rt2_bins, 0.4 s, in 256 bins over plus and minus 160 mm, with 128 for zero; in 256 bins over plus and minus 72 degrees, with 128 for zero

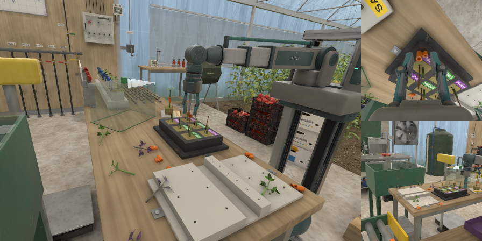R 688 -105 936, 0 0 -100, -70 72 0, 33. Camera 1099 542 1174, -46 -81 -35, -88 47 7

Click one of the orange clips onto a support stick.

0 126 128 117 129 129 127 167
